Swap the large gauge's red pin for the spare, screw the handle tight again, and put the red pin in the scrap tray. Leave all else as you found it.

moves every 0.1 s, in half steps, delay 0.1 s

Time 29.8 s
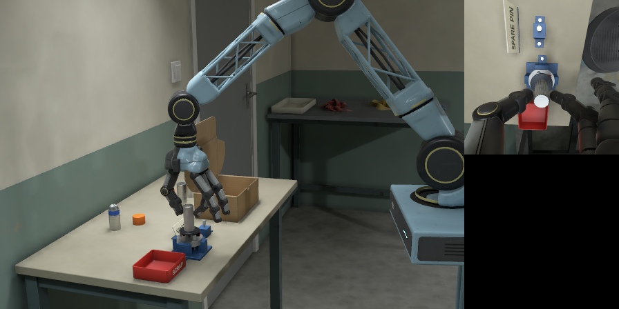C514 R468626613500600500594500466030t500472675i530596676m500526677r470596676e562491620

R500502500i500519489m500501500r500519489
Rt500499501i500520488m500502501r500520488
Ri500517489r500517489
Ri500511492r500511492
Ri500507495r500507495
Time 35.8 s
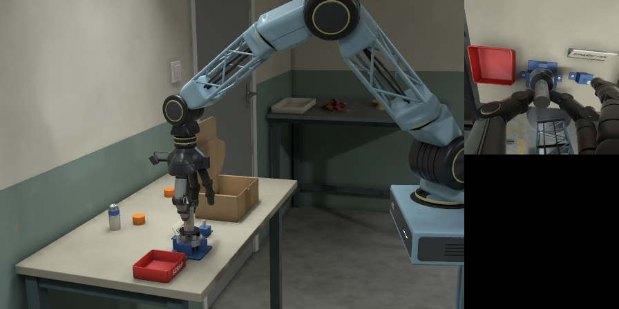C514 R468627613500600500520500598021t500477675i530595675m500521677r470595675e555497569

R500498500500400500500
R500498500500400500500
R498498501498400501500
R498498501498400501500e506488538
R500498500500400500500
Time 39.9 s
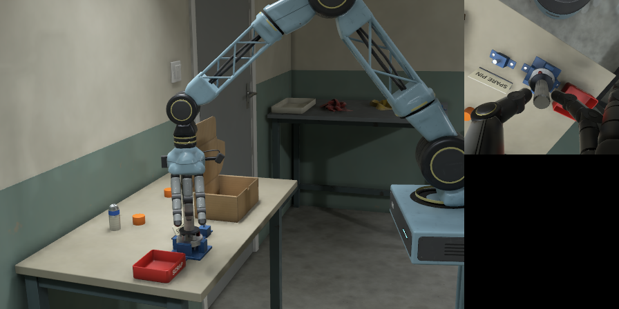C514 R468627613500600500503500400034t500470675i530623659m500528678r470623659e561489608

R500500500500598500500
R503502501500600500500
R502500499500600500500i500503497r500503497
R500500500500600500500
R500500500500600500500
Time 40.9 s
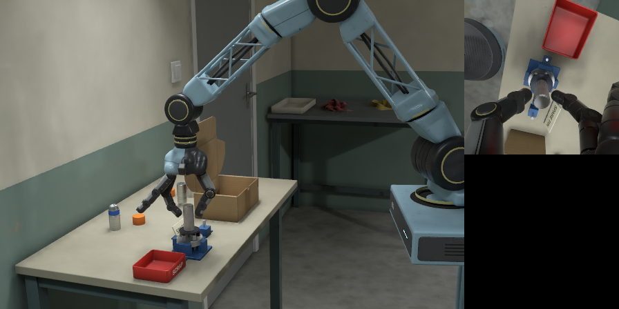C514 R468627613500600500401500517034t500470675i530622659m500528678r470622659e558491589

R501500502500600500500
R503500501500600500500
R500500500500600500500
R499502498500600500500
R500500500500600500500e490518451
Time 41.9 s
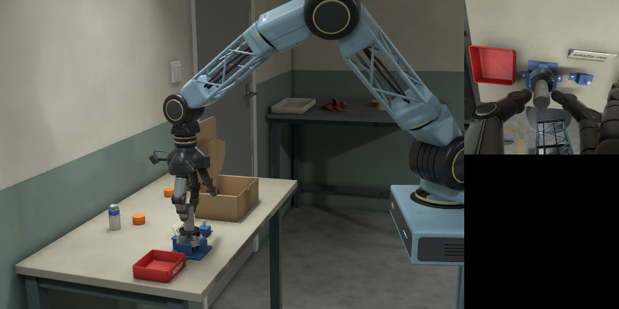C514 R468627613500600499537501593034t500470675i530622659m500528678r470622659e555498568

R500500500502600499500
R501500502500600500500
R500502500500600500500e486534450
R500502500500600500500
R500502500500598500500
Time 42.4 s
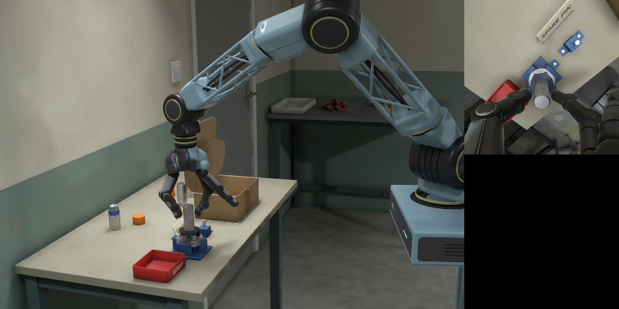C514 R468627613499600500596501529034t500470675i530622659m500528678r470622659e552504556

R501500502500596500500t500501500i500502498m500499500r500502498
R501500502500578500500t500504500m500495500
R500500500500554500500t500508500m500492500
R500500500500528500500t500509500m500495500r500503497
Rt500504500m500495500
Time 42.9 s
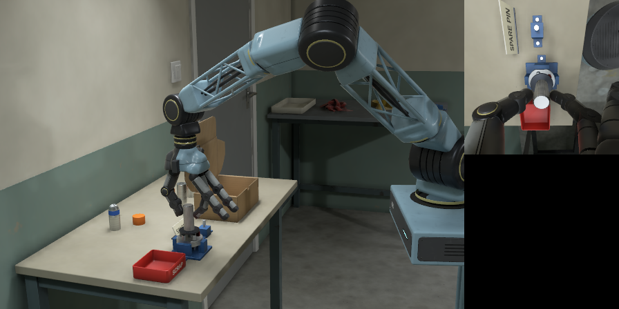C514 R467627613500600500591500458027t500474675i530621660m500524678r470621660e550512547

Rt500507498i500502498m500486495r500502498
Rt500516493i500498501m500471487r500499501
R500500500500492500500t500524489i500495504m500461480r500495504
R500500500500462500500i500493505r500493505e502490512
R501498502500426500500t500525489i500495504m500461480r500492506
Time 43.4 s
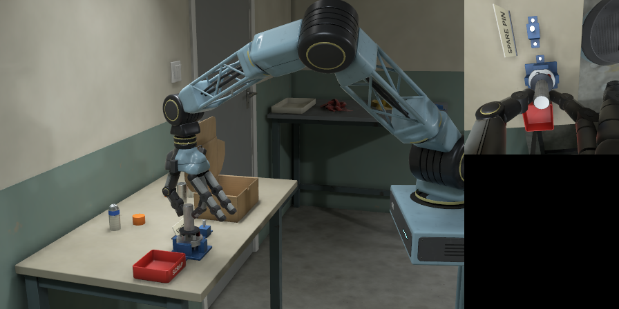C514 R467628613500600500589500455021t500477675i530616665m500521678r470618663e549512547

R501498502500406500500i500497502r500492505
R501498502500402500500i500499500r500492505
R501498502500402500500r500493504
R500498500500400500500r500493504
R500498500500398500500i500504497r500493504e512472542
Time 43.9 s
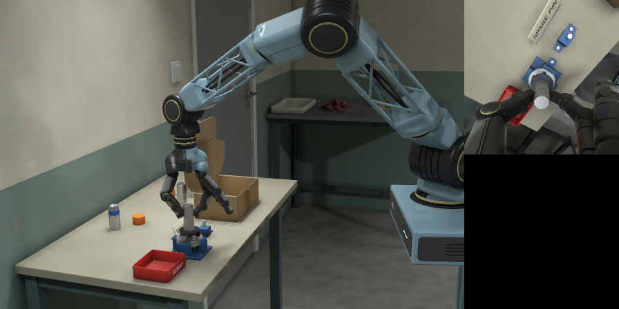C514 R468627613500600500596500529021t500477675i530604673m500521678r470606671e552504556

R501498502500398500500
R500498500500398500500
R501498502500398500500
R501498502500398500500
R500498500500398500500
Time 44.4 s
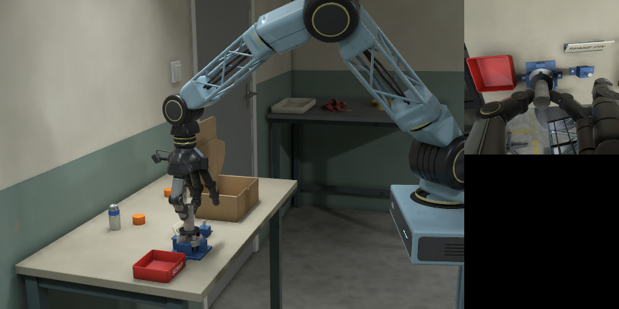C514 R468627613500600500536500593021t500477675i530602674m500521678r470599675e554498568

R500498500500398500500e509484541
R500498500500398500500
R500498500500398500500
R498498501500398500500
R500498500500398500500
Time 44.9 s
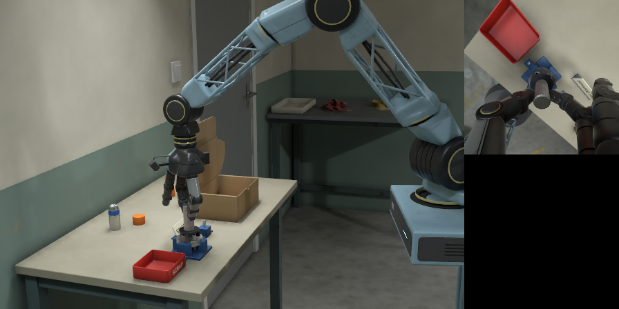C514 R468627613500600500449500586021t500477675i530602674m500521678r470599675e557493579

R500498500500398500500
R500498500498398501500e506492536
R500498500499398498500
R500498500500400500500
R500498500500402500500
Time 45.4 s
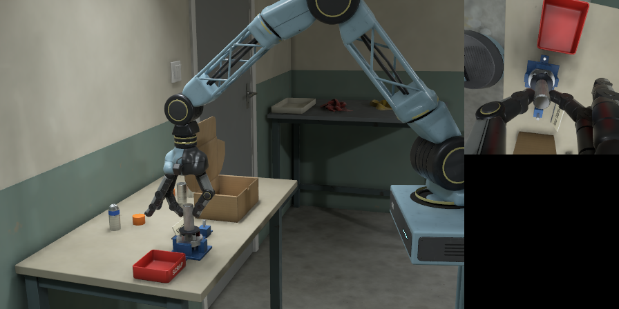C514 R468627613500600500401500513021t500477675i530602674m500521678r470599675e558491589

R500498500500402500500
R499498498500402500500
R500496500500402500500
R500498500500404500500
R499496498500404500500
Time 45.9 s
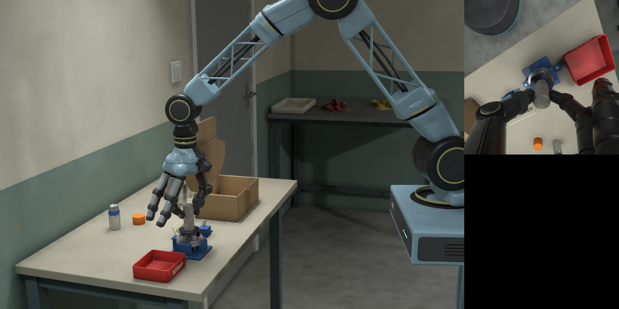C514 R467627613500600500426500432021t500477675i530602674m500521678r470599675e560490599

R502496499500402500500
R500498500499402498500
R500496500500402500500e504500530
R500496500500402500500
R502496499500402500500
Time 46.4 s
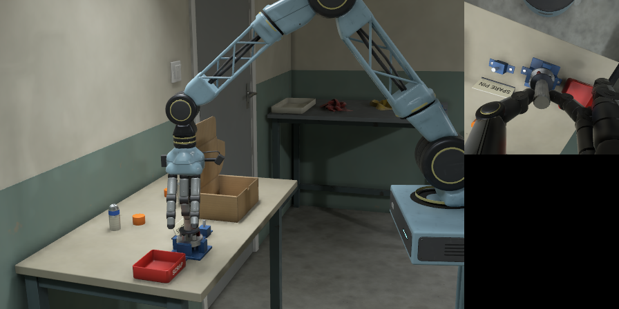C514 R467627613500600500504500400021t500477675i530602674m500521678r470599675e561490608

R500496500500404500500
R500496500500404500500
R502496499500402500500
R500496500500404500500
R500496500500422500500
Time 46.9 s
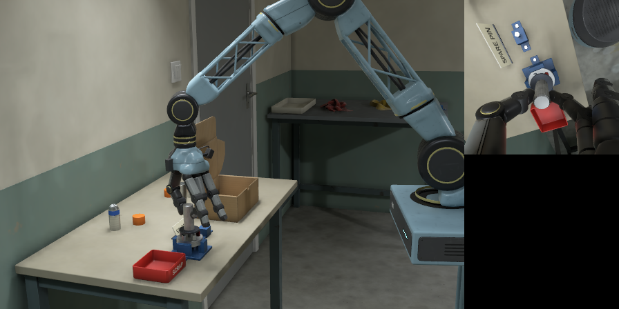C514 R467627613500600500578500438021t500477675i530602674m500521678r470599675e561490617

R500498500500444500500
R502496499500468500500
R503490501
R502488499
R500490500
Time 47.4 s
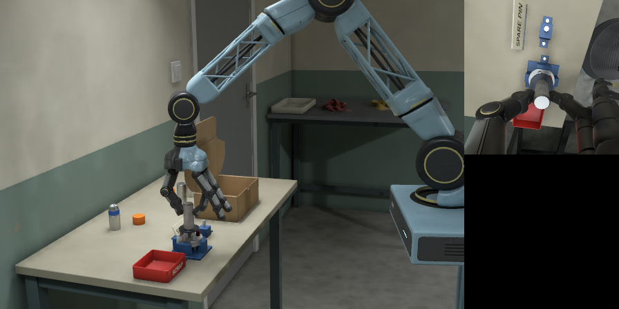C514 R468626613500600500598500478021t500477675i530602674m500521678r470599675e562491622

R500494500
hold
hold
R500498500
hold
R498488501500502500500
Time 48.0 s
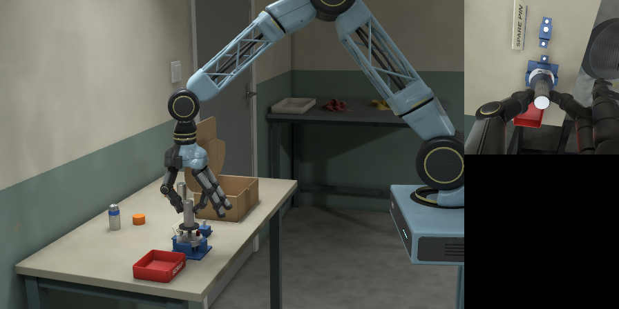C514 R468624613500600500597500477021t500477675i530602674m500521678r470599675e563490622

R495478504500508500500e505494490
R484480509498528501500e498498488
R473490515498548501500
R461498523498566501500
R458498526498574501500
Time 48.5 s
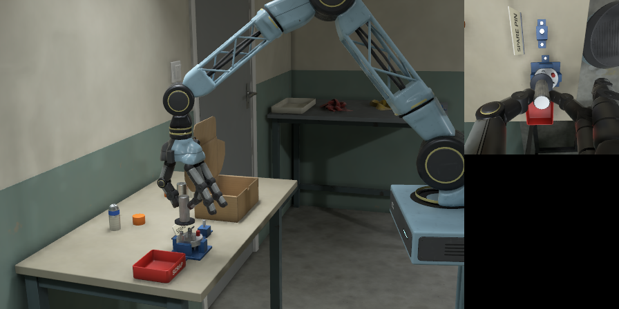C514 R464622615500600499589500455021t500477675i530602674m500521678r470599675e562490620

R454498528498580501500
R454498528498580501500
R454500528497580499500
R454498528498580501500
R454498528498582501500
